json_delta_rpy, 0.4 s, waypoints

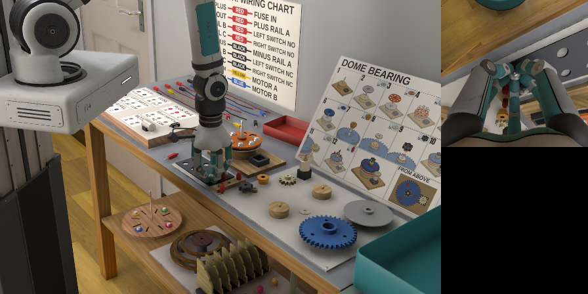R 326 271 13, 0 0 -100, 47 88 0, 16, tips 0 -17 147, 16 -5 147, 10 13 147, -9 13 147, -15 -5 147. Base. Camera 686 -938 682, -24 87 -42, 96 27 0

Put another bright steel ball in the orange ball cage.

{"arm": {"position": {"x": -0.8, "y": 0.2, "z": 5.3}, "rotation": {"roll": 0.0, "pitch": 0.1, "yaw": 0.0}, "grip": 0.00, "thumb": {"thumb_x": 0.0, "thumb_y": 7.2, "thumb_z": -5.4}, "index": {"index_x": -11.4, "index_y": 4.0, "index_z": -6.4}, "middle": {"middle_x": -7.7, "middle_y": -10.4, "middle_z": -7.5}, "ring": {"ring_x": 7.7, "ring_y": -10.3, "ring_z": -7.5}, "little": {"little_x": 11.6, "little_y": 3.9, "little_z": -6.6}}}
